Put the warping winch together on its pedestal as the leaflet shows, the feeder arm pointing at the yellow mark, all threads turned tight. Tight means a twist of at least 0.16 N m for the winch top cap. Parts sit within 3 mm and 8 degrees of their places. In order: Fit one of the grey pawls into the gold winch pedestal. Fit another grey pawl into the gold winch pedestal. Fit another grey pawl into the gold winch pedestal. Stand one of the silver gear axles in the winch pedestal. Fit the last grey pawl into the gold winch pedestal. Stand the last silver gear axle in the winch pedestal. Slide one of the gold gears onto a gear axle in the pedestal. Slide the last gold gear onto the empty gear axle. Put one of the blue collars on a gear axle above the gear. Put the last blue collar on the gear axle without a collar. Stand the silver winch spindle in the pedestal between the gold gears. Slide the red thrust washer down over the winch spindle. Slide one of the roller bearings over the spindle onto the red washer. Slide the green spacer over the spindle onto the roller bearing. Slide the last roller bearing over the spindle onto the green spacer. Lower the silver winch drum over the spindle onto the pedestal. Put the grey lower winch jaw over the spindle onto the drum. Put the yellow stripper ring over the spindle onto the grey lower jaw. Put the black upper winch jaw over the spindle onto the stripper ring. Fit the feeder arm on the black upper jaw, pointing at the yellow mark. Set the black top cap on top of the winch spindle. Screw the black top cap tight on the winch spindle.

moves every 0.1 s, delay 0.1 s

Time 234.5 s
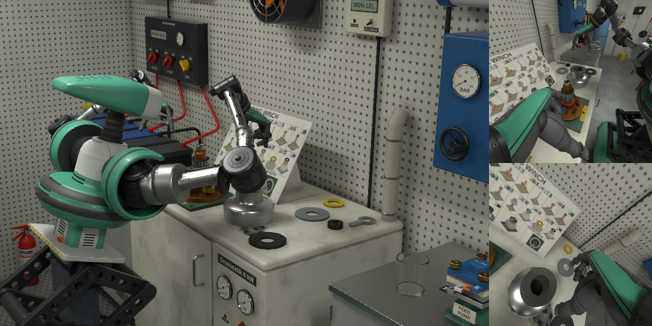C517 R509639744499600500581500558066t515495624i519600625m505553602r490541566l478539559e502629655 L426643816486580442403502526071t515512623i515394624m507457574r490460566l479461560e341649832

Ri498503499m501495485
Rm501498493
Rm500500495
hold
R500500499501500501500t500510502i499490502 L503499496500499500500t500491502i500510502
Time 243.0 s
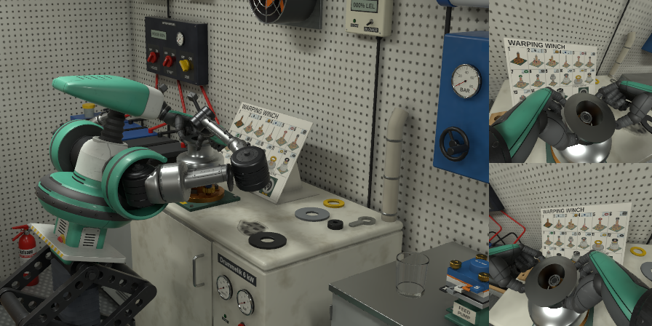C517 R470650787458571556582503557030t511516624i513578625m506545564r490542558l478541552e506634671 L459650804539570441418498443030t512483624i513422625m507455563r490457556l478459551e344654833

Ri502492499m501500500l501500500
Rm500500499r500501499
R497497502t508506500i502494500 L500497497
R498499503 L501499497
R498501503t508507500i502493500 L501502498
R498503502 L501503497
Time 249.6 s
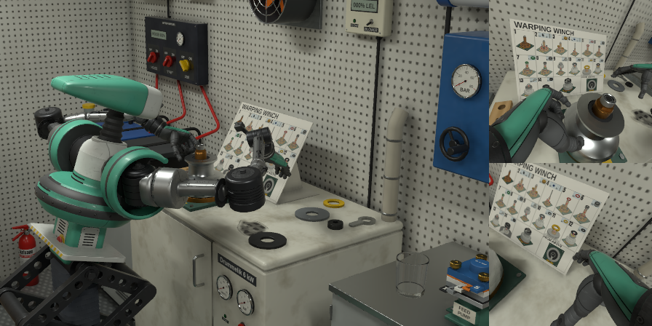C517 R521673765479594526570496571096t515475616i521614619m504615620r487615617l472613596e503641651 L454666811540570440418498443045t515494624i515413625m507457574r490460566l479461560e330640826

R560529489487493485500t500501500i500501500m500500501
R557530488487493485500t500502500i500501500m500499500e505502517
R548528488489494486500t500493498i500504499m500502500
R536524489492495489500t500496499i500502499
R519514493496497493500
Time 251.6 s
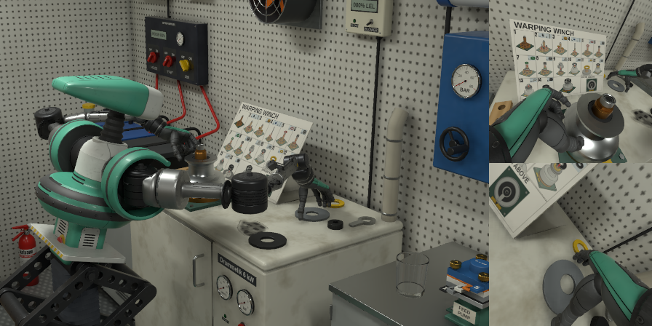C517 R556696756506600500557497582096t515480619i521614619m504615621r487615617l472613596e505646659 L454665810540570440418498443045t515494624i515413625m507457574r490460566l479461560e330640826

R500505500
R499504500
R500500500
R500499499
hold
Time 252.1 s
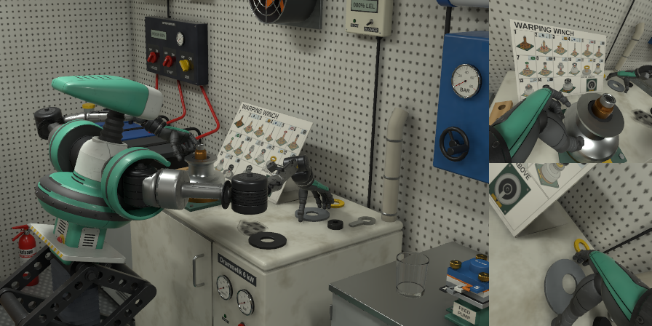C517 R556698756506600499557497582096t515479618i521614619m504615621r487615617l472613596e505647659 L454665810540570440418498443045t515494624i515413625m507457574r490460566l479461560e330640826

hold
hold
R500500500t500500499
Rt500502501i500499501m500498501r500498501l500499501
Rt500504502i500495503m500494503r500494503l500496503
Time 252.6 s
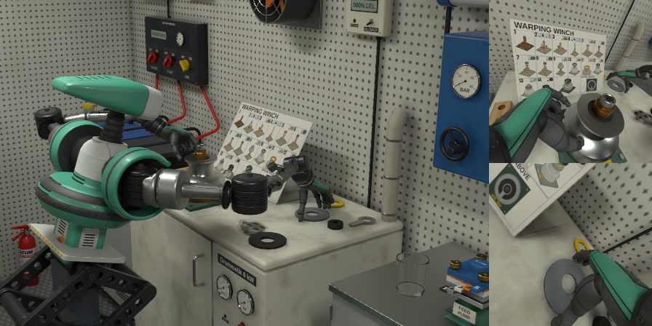C517 R556697756506600500557497582096t515479618i521614619m504615621r487615617l472613596e505647659 L454665810540570440418498443045t515494624i515413625m507457574r490460566l479461560e330640826

R499500500t500503502l500496503
R499500500499500500500t500503502i500494503m500495503r500495503l500494504
Rt500505503i500495503m500495503r500496502l500493504
Ri500496502m500494502r500496501
Rt500506503i500495502m500493501r500495501l500498501
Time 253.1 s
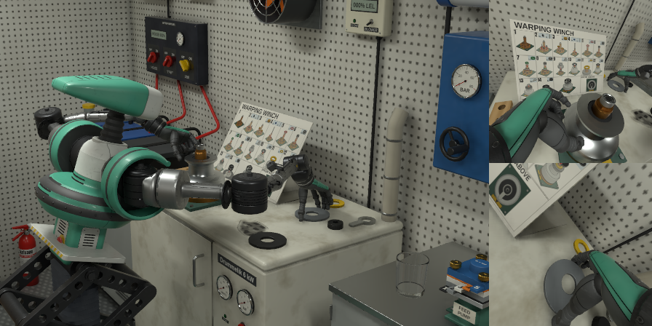C517 R556697756506600499557497582096t515483621i521608623m504610624r487607621l472604602e505646659 L454665810540570440418498443045t515494624i515413625m507457574r490460566l479461560e330640826

Rt500507503i500501500m500493501r500494500
Rt501503501r500494500
Rt501508503i500497501m500499500r500499500l500499501
Rt500515504i500493502m500496501
Rt500522505i500490503m500494501
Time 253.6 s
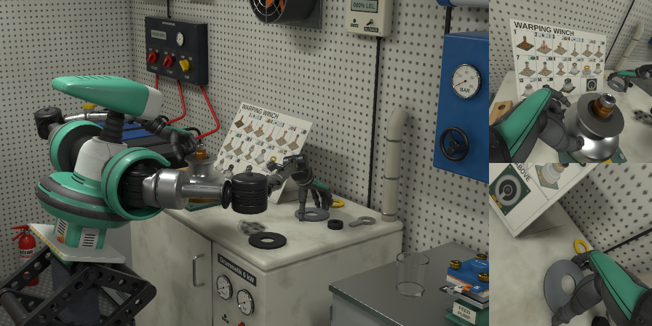C517 R556697756506600499557497582096t515484622i521607624m504608624r487602621l472603603e505646659 L454665810540570440418498443045t515494624i515413625m507457574r490460566l479461560e330640826

Rt500521505r500498501
Rt500519504r500497501
Rm500493501r500496501
R501501500
R499497500
R496490500
R489480502501499500500
R476469507501497500500
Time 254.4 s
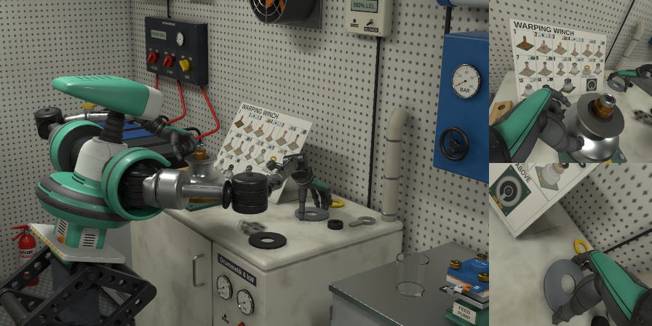C517 R555696756506600498557498582096t515487622i521607624m504608624r487601622l472602604e505646659 L454666810540570440418498443045t515494624i515413625m507457574r490460566l479461560e330640826

R462463513500496499500
R453459518499495499500
R449458521500494500500e500481508
R447458522500494500500
R446459521500495500500
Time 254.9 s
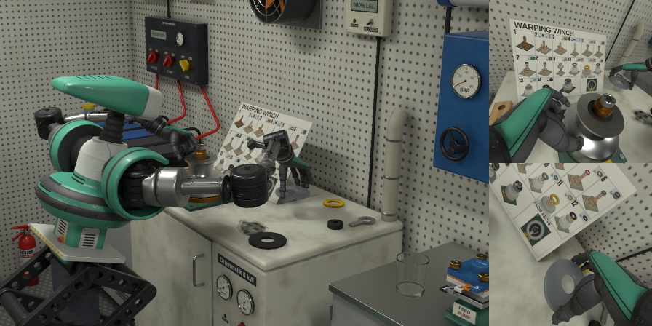C517 R537678763507600500551497586096t515487622i521607624m504608624r487601622l472602604e505640660 L454665810540570440418498443045t515494624i515413625m507457574r490460566l479461560e330640826

R445460522499495500500
R445461523500494500500
R445463523500494500500e497476527
R444464522500493501500
R443465522500493501500
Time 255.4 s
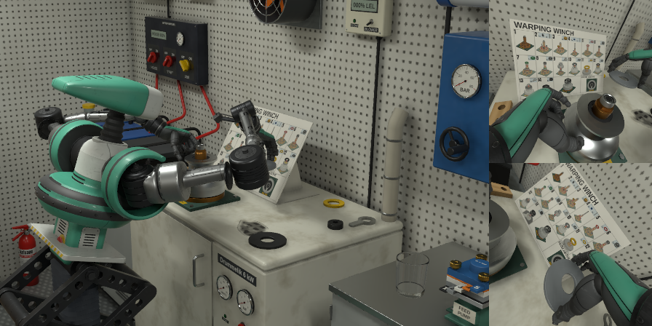C517 R510659774507600500543497590096t515487622i521607624m504608624r487601622l472602604e505630670 L454666810540570440418498443045t515494624i515413625m507457574r490460566l479461560e330640826

R442468524500493501500t499517504i499490503m501492501r501498500
R440472525500493501500e488476536
R440478526500493501500
R442488526500493500500
R449497524500495500500m500493501r501500500
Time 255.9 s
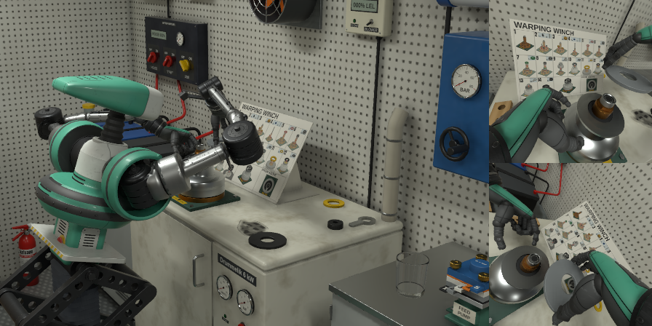C517 R481644786506600500532498595096t514486622i521606624m504608624r488601622l472602604e500619687 L454666810540570440418498443045t515494624i515413625m507457574r490460566l479461560e330640826

R461506520501497500500
R475509515501498501500
R489507507
R497503502t500517504r500498500
hold
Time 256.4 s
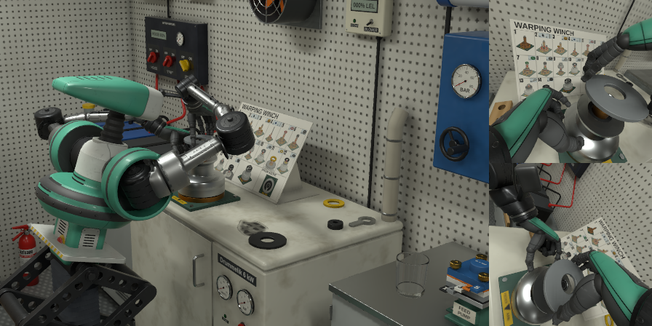C517 R463645796506600501526498597096t514486622i521607624m504608624r488601622l472602604e496617699 L454665811540570440418498443045t515494624i515413625m507457574r490460566l479461560e330640826

hold
Rr499500500
R500501500500500499500
R500502500
R500504500499500498500
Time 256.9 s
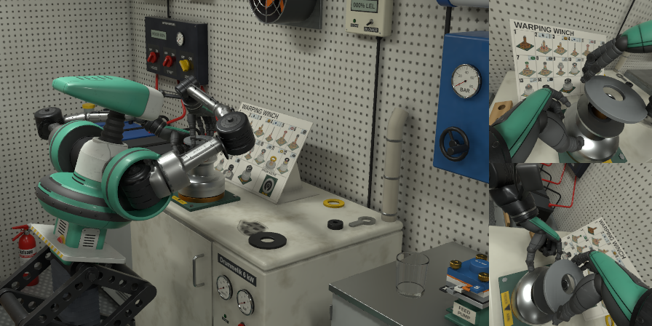C517 R463646796506600501526497597096t514486622i521607624m504608624r487601621l472602604e496617699 L454665810540570440418498443045t515494624i515413625m507457574r490460566l479461560e330640826

R500504500
R500505500499500499500
R500505499
R500505499e500499499
R500505500e500498498
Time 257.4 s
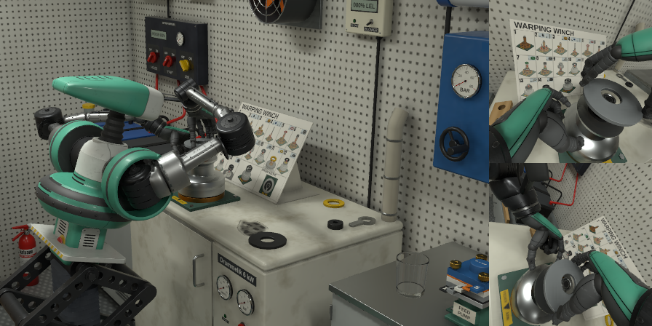C517 R464648796508600500526498597096t514486622i521607624m504608624r487601621l472602604e496617700 L454665811540570440418498443045t515494624i515413625m507457574r490460566l479461560e330640826

R500505500
R500506500
R500506500
R500505500
R500505499
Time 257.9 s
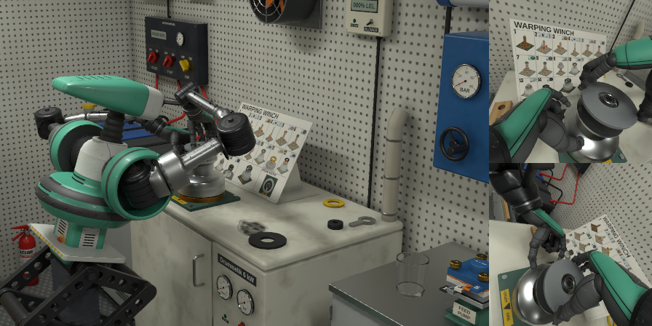C517 R464651796507600500526498597096t514486622i521607624m504608624r487601621l472602604e496617699 L454666810540570440418498443045t515494624i515413625m507457574r490460566l479461560e330640826

R500505499
R500505500
R500505500t499516504r501499501
R499505500
R499505499
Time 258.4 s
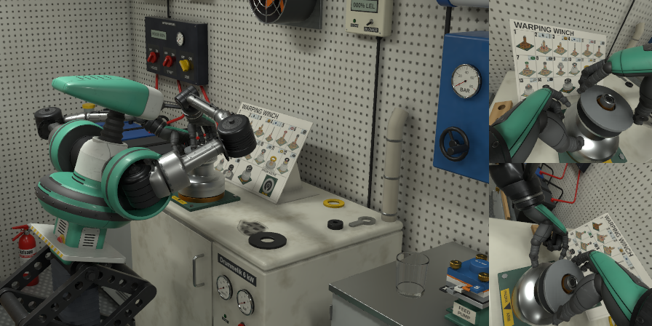C517 R464654796508600500526498597096t514486622i521606624m504608624r488601622l472602604e497619699 L454665810540570440418498443045t515494624i515413625m507457574r490460566l479461560e330640826

Rt500516504r500497500
R500501500
hold
Rr500501500
hold
R500501499
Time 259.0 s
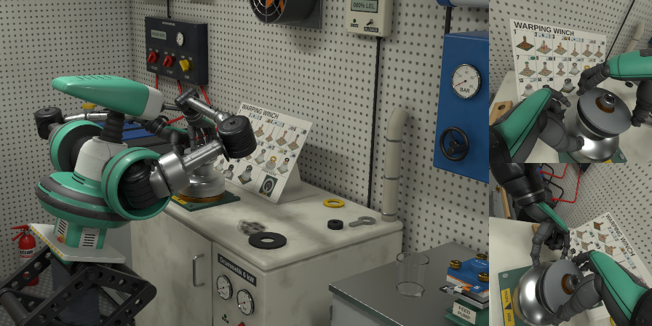C517 R463656796507600500526498597096t514486622i521606624m504607625r488600622l472602604e497619699 L454665810540570440418498443045t515494624i515413625m507457574r490460566l479461560e330640826

R500505499r500498501
R500509500
R500510500
R500508500
hold
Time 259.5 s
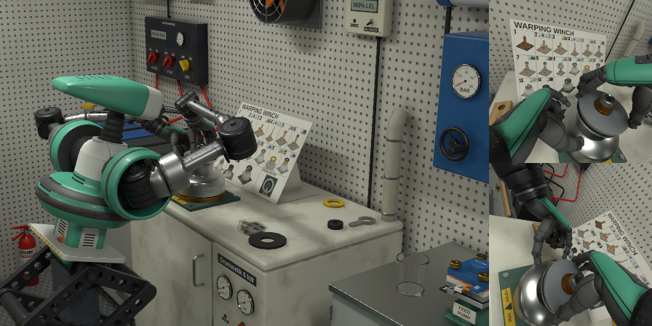C517 R463659796507600500526498597096t514486622i521606624m504607625r488600622l472602604e497621699 L454665810540570440418498443045t515494624i515413625m507457574r490460566l479461560e330640826

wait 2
Rt500509503i500495502m500496501r500499500
Rt500502500i500499500m500499500r500499500
Rt500499500i500501500m500501500r500501500l500501499
Rt500499499i500501499m500502499r500502500l500502499
Rt500499499i500502498m500502498r500503500l500503498
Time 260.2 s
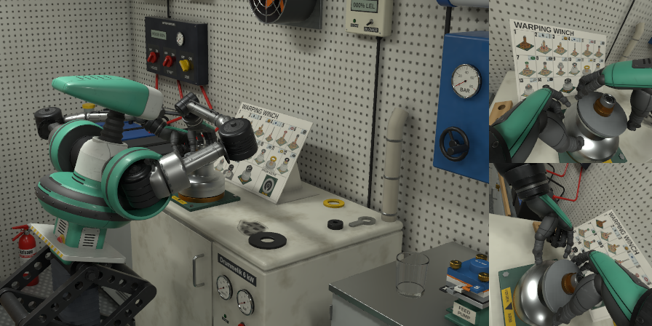C517 R464660796508600500526498597096t515484622i521607624m504608624r488601622l472602604e498621699 L454665810540570440418498443045t515494624i515413625m507457574r490460566l479461560e330640826

Rt500498499i500503498m500503498r500503500l500503498
Rt500493496i500507496m500507496r500511495l501504497
Rt500494497m500505497l500507496
Rt500497498r500509495
Ri500502499r500505498
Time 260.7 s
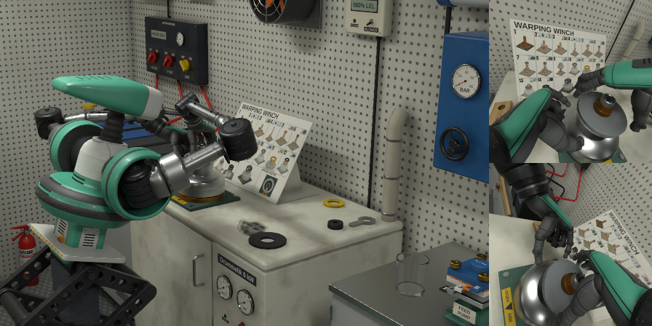C517 R464660796508600500526498597096t515478618i521613619m504615620r487611619l473606601e498621699 L454665810540570440418498443045t515494624i515413625m507457574r490460566l479461560e330640826

R503499498500501500500r500503499l499505496
R513495495500502500500
R522493492500504500500l500503498
R529493489500504500500
R527496489500504500500
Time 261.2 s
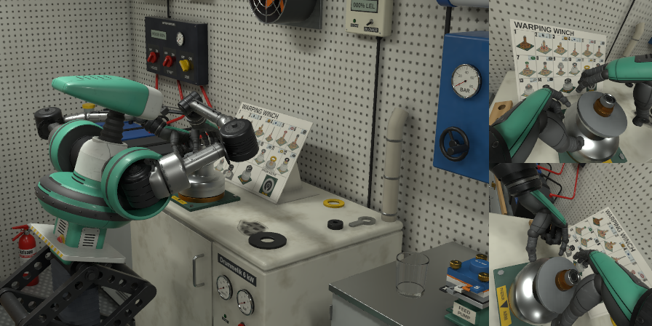C517 R468658794507600500529498596096t515478618i521615619m504615620r487616616l472613596e499621697 L454665811540570440418498443045t515494624i515413625m507457574r490460566l479461560e330640826

R516498493e503499488
hold
hold
hold
hold
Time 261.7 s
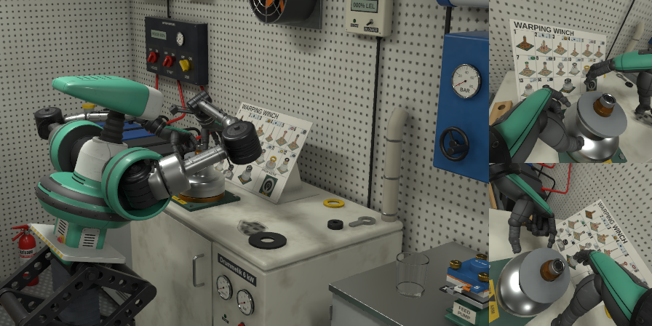C517 R475657791507600499532498595096t515478618i521615619m504615620r487616616l472613596e500621692 L454665810540570440418498443045t515494624i515413625m507457574r490460566l479461560e330640826

Ri500499501
Rt500503502i501496503m501498502r500483503l500497502
Rt500506504i502493505m502495504r500447495l502471511
R500500499t500509504i502492504m502492504r502430469l506436498
Rt501507503m502493503r503448453l507434468
Rm501496502r502479462l504461455
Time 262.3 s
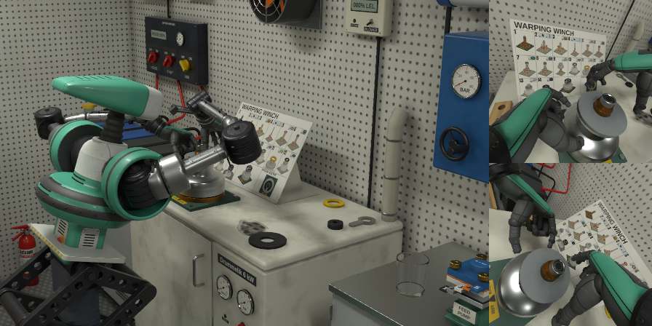C517 R475657791507600499532498595096t515484621i523609623m505610623r488560609l474577606e500621692 L454665810540570440418498443045t515494624i515413625m507457574r490460566l479461560e330640826

Rl501490470
Rl501500490
Rr500500495l501501496
Rr500500498l501500498
Rr500500498l500500498
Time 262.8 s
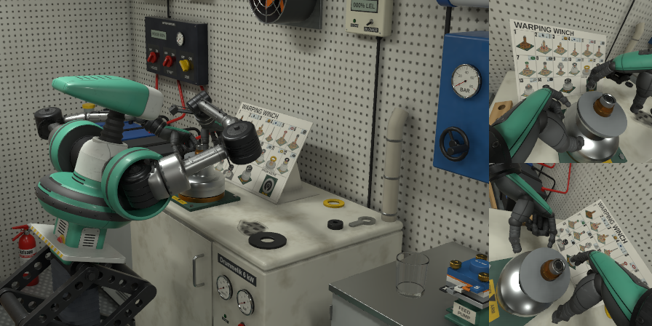C517 R475657791507600499532498595096t516488623i523606624m506606625r490540570l479539562e500621692 L454665810540570440418498443045t515494624i515413625m507457574r490460566l479461560e330640826

Rr500500498l500500499
hold
Rr500501499
Rr500501499
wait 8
R516500492500503501500t499507502i500492502m500496500
R533501483501506501500m500495500
R551504476501510501500m500495500
